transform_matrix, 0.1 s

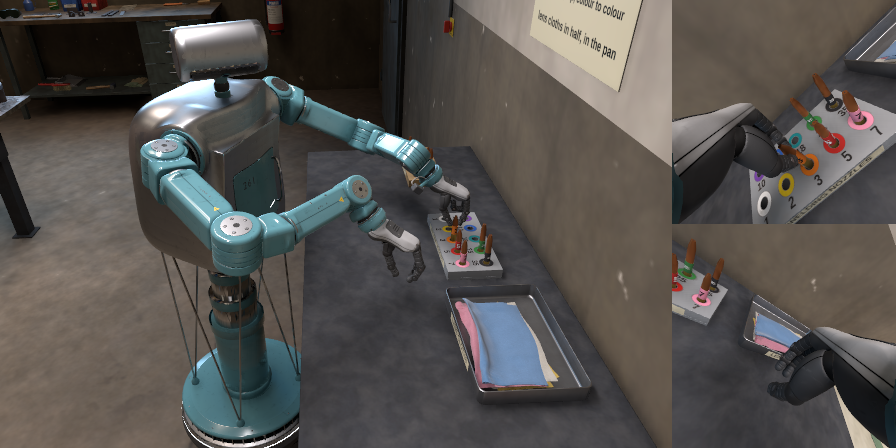R 571 -115 122, 7 0 -100, 100 0 7, 20, tips 15 29 124, 21 64 125, 4 64 125. L 621 205 86, 9 1 -100, -93 -37 -9, 2, tips 15 -35 124, 16 -59 125, 7 -45 63. Base. Camera 825 -1049 846, -35 78 -52, 92 39 -3
right matrix: -0.002 0.998 0.071 0.571 1.000 0.002 0.002 -0.115 0.001 0.071 -0.998 0.122; gripper: 0.020; thumb: 0.015 0.029 0.124; index: 0.021 0.064 0.125; middle: 0.004 0.064 0.125
left matrix: 0.368 -0.926 0.088 0.621 -0.930 -0.368 0.013 0.205 0.021 -0.087 -0.996 0.086; gripper: 0.002; thumb: 0.015 -0.035 0.124; index: 0.016 -0.059 0.125; middle: 0.007 -0.045 0.063
base: 0.000 0.000 0.000

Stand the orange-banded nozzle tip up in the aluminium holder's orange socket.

right matrix: -0.002 0.998 0.071 0.571 1.000 0.002 0.001 -0.115 0.001 0.071 -0.998 0.122; gripper: 0.021; middle: 0.004 0.064 0.126
left matrix: 0.368 -0.926 0.088 0.621 -0.930 -0.368 0.012 0.205 0.021 -0.087 -0.996 0.079; gripper: 0.000; thumb: 0.016 -0.048 0.119; index: 0.018 -0.045 0.120
